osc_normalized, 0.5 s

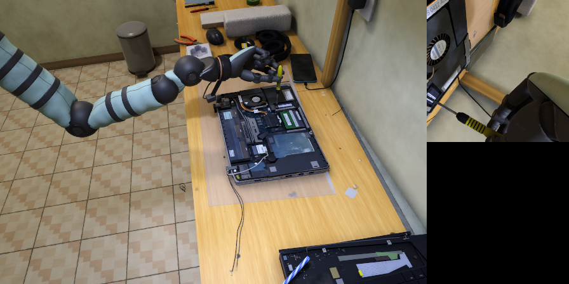R 708 -3 125, 86 -46 -20, 47 88 -2, 4, tips 15 36 124, 21 55 125, 5 55 125, -12 43 56, -28 40 51. Base. Camera 495 -667 610, 2 69 -73, 99 -12 -8

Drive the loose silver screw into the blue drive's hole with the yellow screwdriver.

[0.016, 0.000, -0.017, 0.000, 0.000, 0.000, 1.00, 0.000, 0.000, 0.000, 0.000, 0.000, 0.000, 0.000, 0.000, 0.000, 0.000, 0.000, 0.000, 0.000, 0.000, 0.000, 0.000, 0.000, 0.000]
